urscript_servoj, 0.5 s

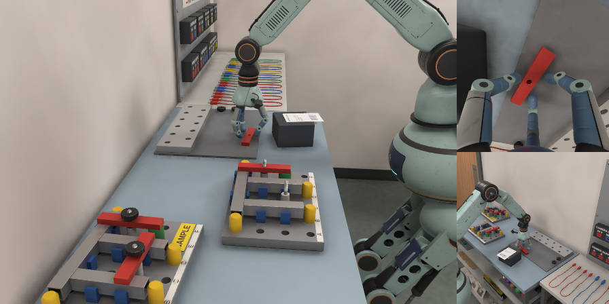R joints 2 35 96 1 40 3, 513 -20 883, 1 0 -100, 99 -10 1, 45, tips 0 -31 146, 26 16 146, -26 15 147. Torso joints 277. Base. Camera 425 1221 1370, 11 -91 -41, -99 -12 0
servoj([0.0409, 0.6124, 1.6801, 0.0166, 0.7056, 0.0513])
rq_move(174)
set_thumb([0.000, -0.031, 0.146])
set_index([0.026, 0.016, 0.146])
set_middle([-0.026, 0.015, 0.147])
set_torso([0.277])
set_base([0.000, 0.000, 0.0000])

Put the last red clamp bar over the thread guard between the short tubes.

servoj([0.0408, 0.6292, 1.6817, 0.0168, 0.6862, 0.0509])
set_index([0.027, 0.016, 0.146])
set_middle([-0.027, 0.016, 0.147])
set_base([0.000, 0.000, 0.0005])
